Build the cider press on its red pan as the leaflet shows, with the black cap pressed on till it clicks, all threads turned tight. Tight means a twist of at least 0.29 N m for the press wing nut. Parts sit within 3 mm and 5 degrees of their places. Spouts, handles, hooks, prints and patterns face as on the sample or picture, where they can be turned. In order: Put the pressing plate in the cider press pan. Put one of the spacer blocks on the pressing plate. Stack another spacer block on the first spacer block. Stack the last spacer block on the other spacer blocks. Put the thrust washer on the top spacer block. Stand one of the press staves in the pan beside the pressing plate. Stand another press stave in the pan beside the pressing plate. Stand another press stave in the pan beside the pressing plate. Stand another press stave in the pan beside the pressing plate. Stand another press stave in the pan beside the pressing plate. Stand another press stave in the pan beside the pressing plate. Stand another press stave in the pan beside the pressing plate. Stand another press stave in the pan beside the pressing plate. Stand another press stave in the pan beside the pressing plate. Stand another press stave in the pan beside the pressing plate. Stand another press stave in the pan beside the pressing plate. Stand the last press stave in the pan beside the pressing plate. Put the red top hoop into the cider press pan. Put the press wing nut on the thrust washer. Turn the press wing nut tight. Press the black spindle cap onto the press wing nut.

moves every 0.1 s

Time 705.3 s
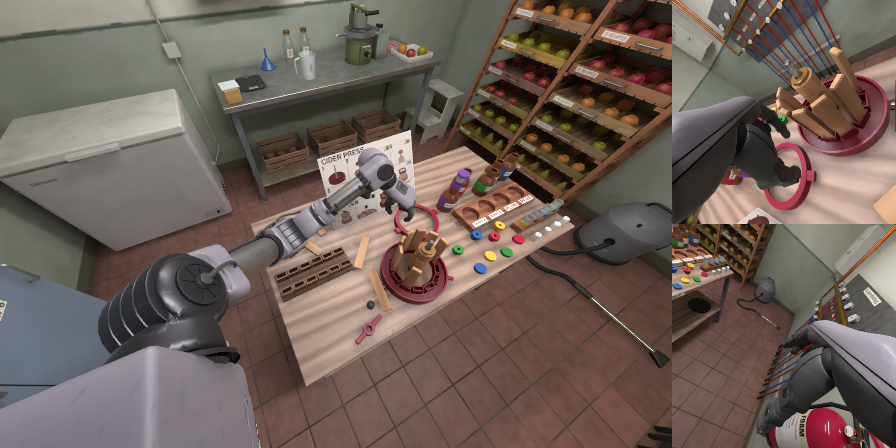C554 R607569156500600500591500541096t515488623i526605624m505606625r484606622l460602603e536561092 L552650370511599510411506545027t515483624i523425625m505456574r489460566l473463560e468626330 E565554

L454516511490490505500
L458522508490490506500
L465529506489489507500
L477538503490489506500
L484547503491489506500
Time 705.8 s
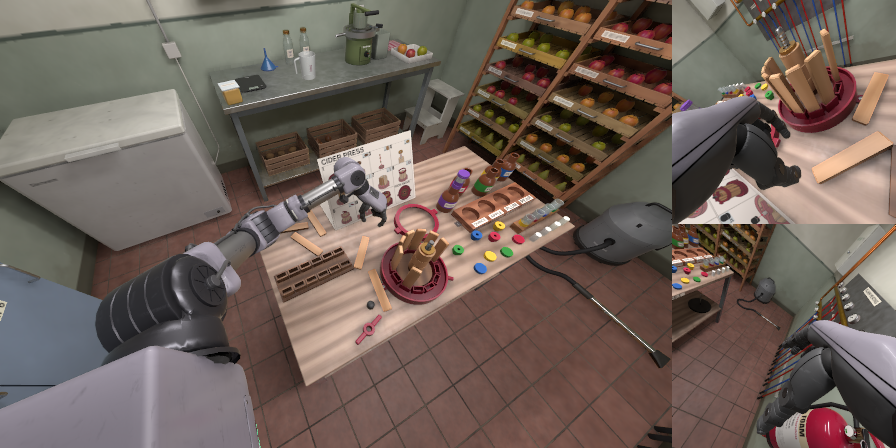C554 R607569156500600500591500541096t515488623i526605624m505606625r484606622l460602603e536561092 L533666373500600492403502525027t515482624i523425625m505456574r489460566l473463560e448624335 E565554

L491550501492491505500
L497547501493493504500
L499537501495495503500
L500525501498497502500
L500513500499498501500
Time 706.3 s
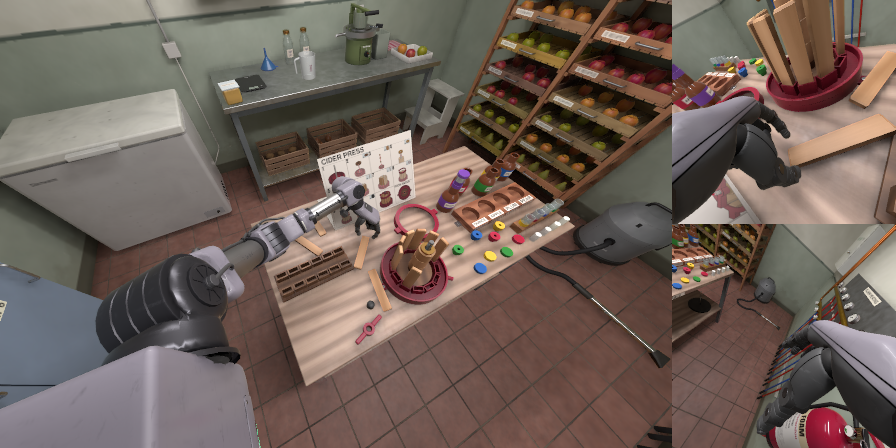C554 R607569156500600500591500541096t515488623i526605624m505606625r484606622l460602603e536560092 L531686373496598481401498514027t515482624i523425625m505456574r489460566l473463560e455630330 E565554

hold
L500500500
hold
hold
L500504500
L499510500
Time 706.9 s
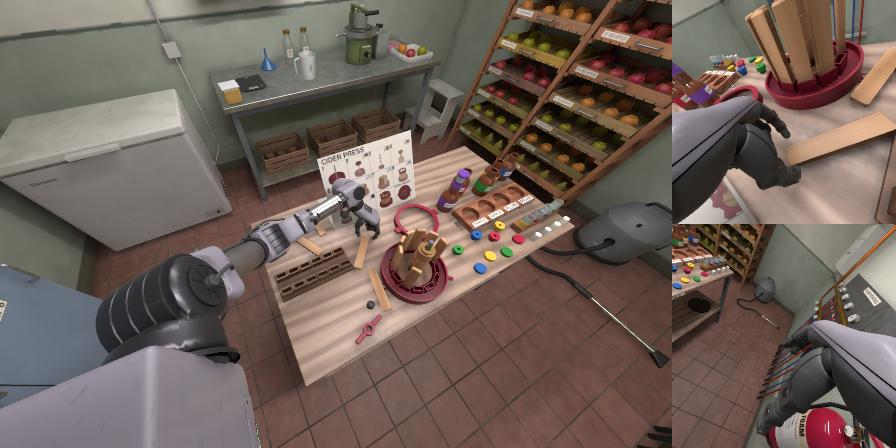C554 R607569156500600500591500541096t515488623i526605624m505606625r484606622l460602603e536560092 L531687373496598481401498514027t515482624i523425625m505456574r489460566l473463560e455630329 E565554

L499511500500499500500
L500509500
L500506501
hold
hold
hold
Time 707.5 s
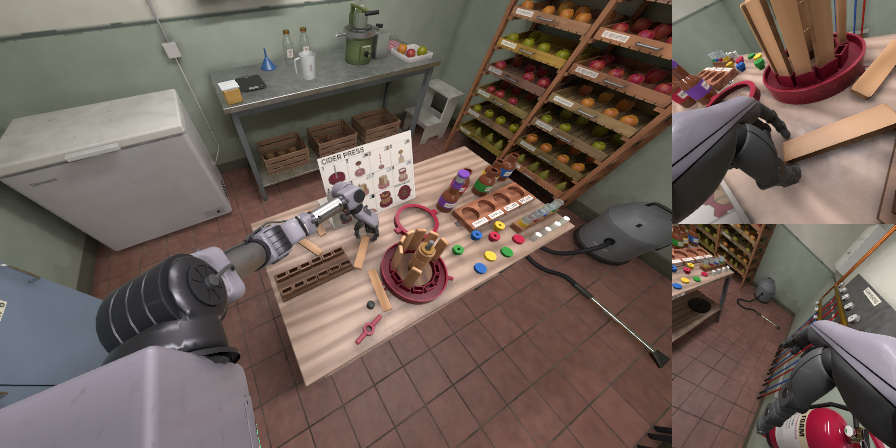C554 R607569156500600500591500541096t515488623i526605624m505606625r484606622l460602603e536561092 L531691373496598481401498513027t515482624i523425625m505456574r489460566l473463560e456631328 E565554

Li500502500
Lt500497500i500504500
Li500504500
Lt500496500i500504500
Lt500496500i500504500
Lt500496500i500504500
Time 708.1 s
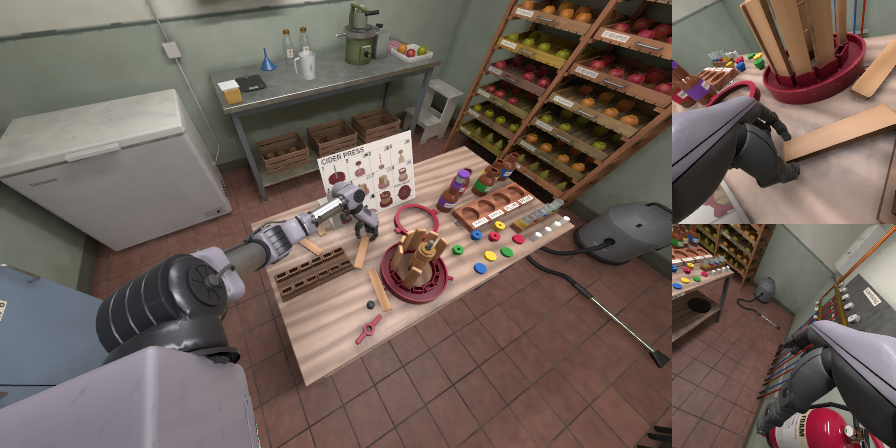C554 R607569156500600500591500541096t515488623i526605624m505606625r484606622l460602603e536561092 L531691373496598481401498513019t516478624i522431625m505456574r489460566l473463560e456631328 E565554

Lt500496500i500504500
Lt500496500i500504500
Lt500496500i500504500
Lt500498499i500503499m500500499r500500499l500500499
Lt500497499m500500497r500500497l500500498
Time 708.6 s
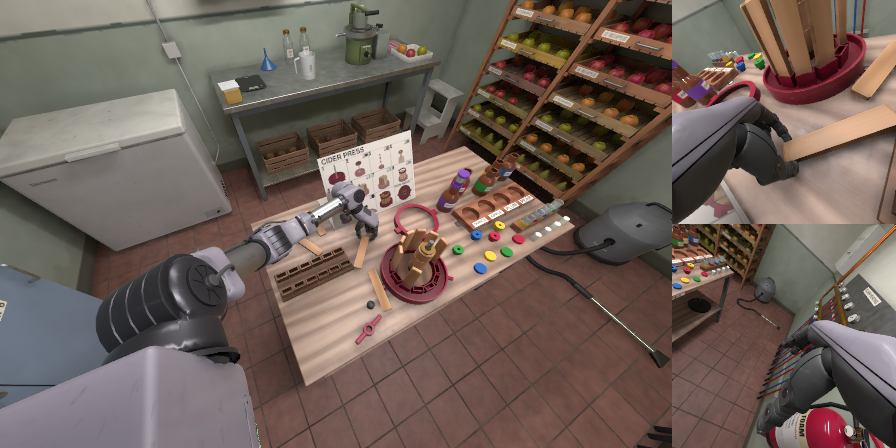C554 R607569156500600500591500541096t515488623i526605624m505606625r484606622l460602603e536561092 L531691373496598481401498513015t515476624i522434625m505456574r489460566l473462559e456631328 E565554

Lt500495499i500505499
Lm500500497r500500497l500500498
Lm500500498r500499498l500499498
hold
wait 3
L500496499
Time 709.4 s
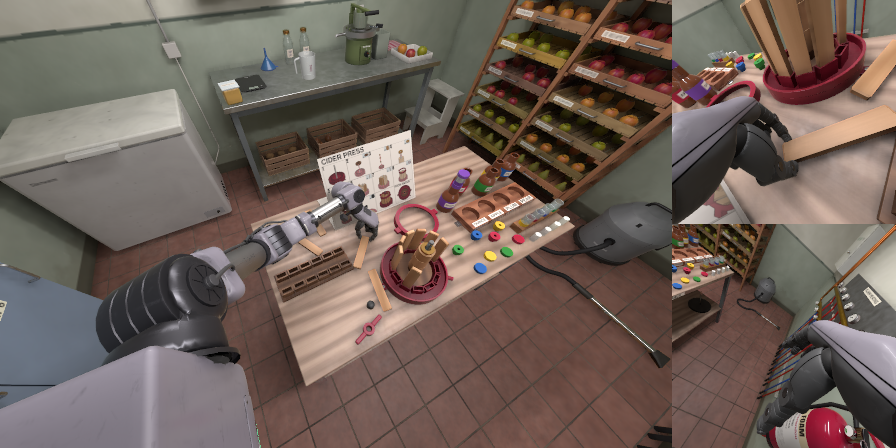C554 R607569156500600500591500541096t515488623i526605624m505606625r484606622l460602603e536561092 L531691373496598481401498513015t515475624i522434626m505456570r489459562l473462556e456631328 E565554

L500486498
L499475497
L497465495
L496461490
L495461484
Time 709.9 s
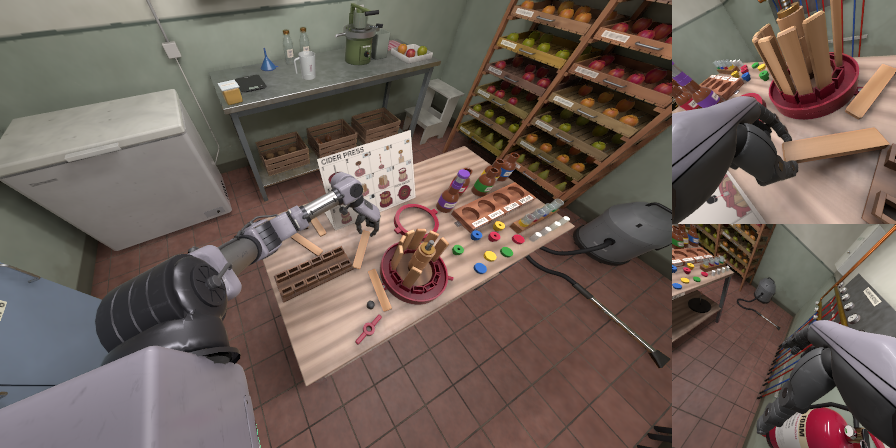C554 R607569156500600500591500541096t515488623i526605624m505606625r484606622l460602603e536561092 L530676370496598482401498513015t515475624i522434626m505456570r489459562l473462556e448628331 E565554

L494462479
L493465476
L492467474
L491468472
L492472474t502495500m500500499r500500499l500500499
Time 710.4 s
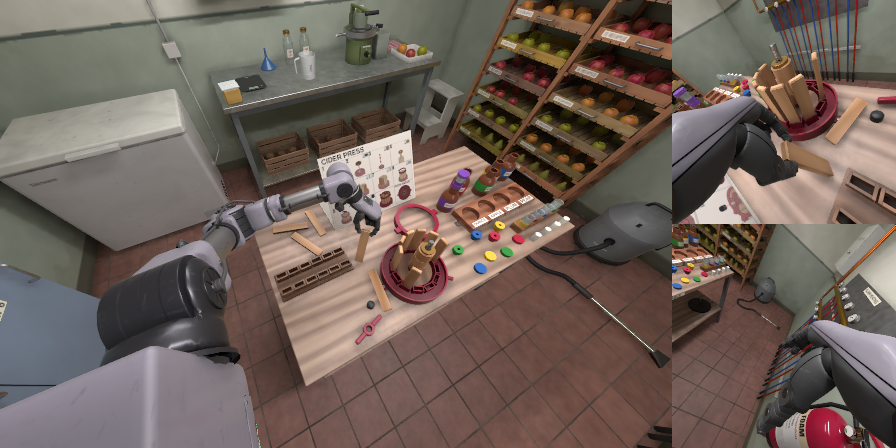C554 R607569156500600500591500541096t515488623i526605624m505606625r484606622l460602603e536561092 L526657357496598482401498513015t515475624i522434626m505456570r489459562l473462556e431618337 E565554

L495479483
L497485492
L499493497
hold
hold
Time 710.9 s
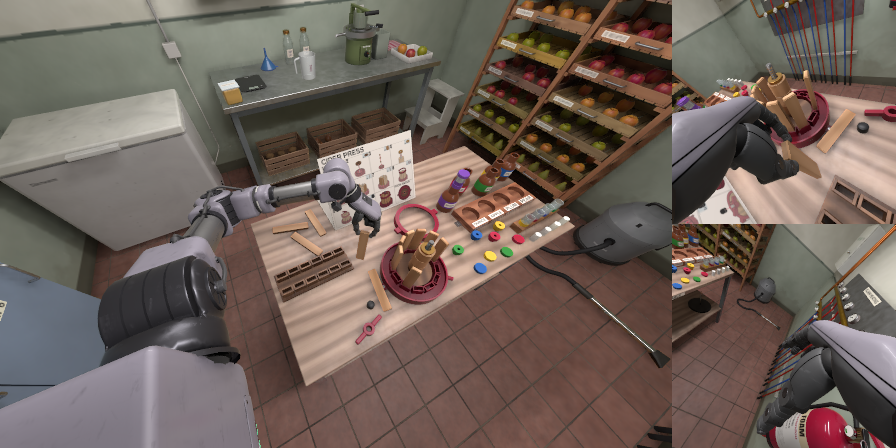C554 R607569156500600500591500541096t515488623i526605624m505606625r484606622l460602603e536561092 L525651352496598482401498513015t516475625i522434626m505456569r489459561l473462555e426610341 E565554

hold
hold
L501490502500496500500
L504480504501491501500t501491498i499509498m500500499
L511474511502486501500t501488497i499512497m500500497r500499498l500499498
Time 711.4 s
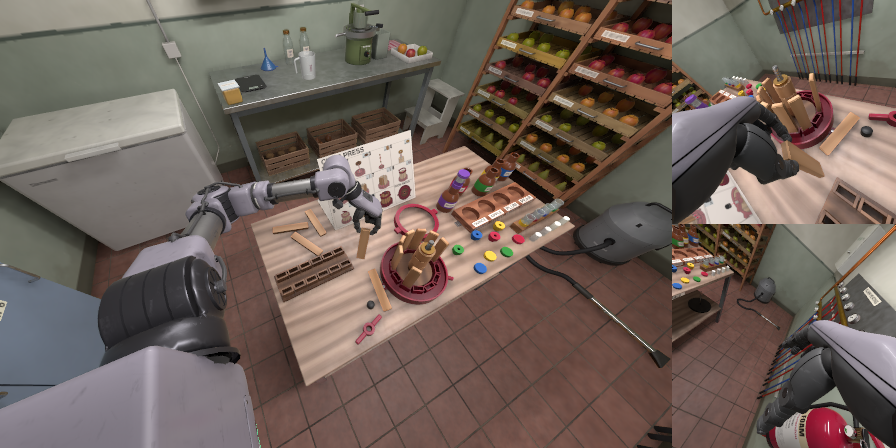C554 R607569156500600500591500541096t515488623i526605624m505606625r484606622l460602603e536560092 L525647353496598482400497507014t515475625i522434626m505456569r489459561l473462555e425607342 E565554

L519474518502483500500i499512496r500499497
L528477528503482500500t502486497i499513496m500500497l500499498
L535483534503482500500m500500497r500499497l500499498
L540489535502482500500
L542493535503482501500
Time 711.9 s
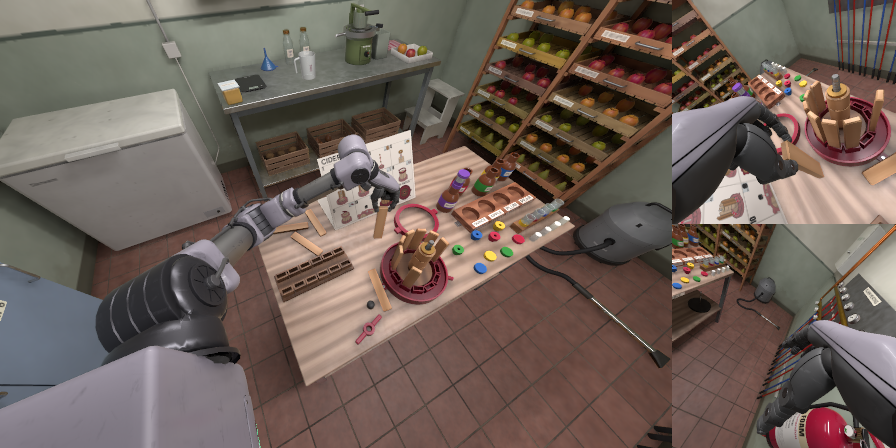C554 R607569156500600500591500541096t515488623i526605624m505606625r484606622l460602603e536560092 L541636368502599485403498474013t515474625i522435626m505456564r488457557l472460552e450622337 E565554

L542496530503482501500i499513496m500499499l500500499
L540497524503482501500
L538498518504481501500
L537499511504481501500
L536500504504481502500
